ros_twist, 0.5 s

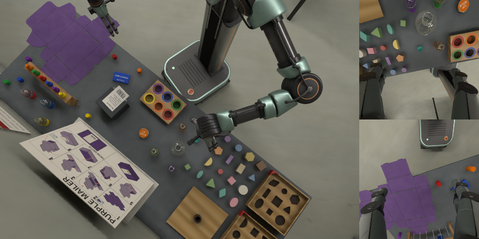R 434 -241 182, 0 0 -100, 0 100 0, 126, tips 0 -75 146, 12 74 147, -12 74 147. L 384 469 241, 0 0 -100, 0 -100 0, 126, tips 0 75 145, 12 -74 147, -12 -74 147. Base. Camera 535 508 1303, -10 -14 -99, -82 57 0

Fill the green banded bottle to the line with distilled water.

right_twist: {linear: {x: -0.001, y: 0.003, z: 0.001}, angular: {x: 0.00, y: 0.00, z: 0.00}}
right_gripper: {position: 0.126}
right_thumb: {thumb_x: 0.000, thumb_y: 0.000, thumb_z: 0.000}
right_index: {index_x: 0.000, index_y: 0.000, index_z: 0.000}
right_middle: {middle_x: 0.000, middle_y: 0.000, middle_z: 0.000}
left_twist: {linear: {x: 0.001, y: 0.003, z: -0.001}, angular: {x: 0.00, y: 0.00, z: 0.00}}
left_gripper: {position: 0.126}
left_thumb: {thumb_x: 0.000, thumb_y: 0.000, thumb_z: 0.000}
left_index: {index_x: 0.000, index_y: 0.000, index_z: 0.000}
left_middle: {middle_x: 0.000, middle_y: 0.000, middle_z: 0.000}
cmd_vel: {linear: {x: -0.056, y: 0.192}, angular: {z: 0.196}}
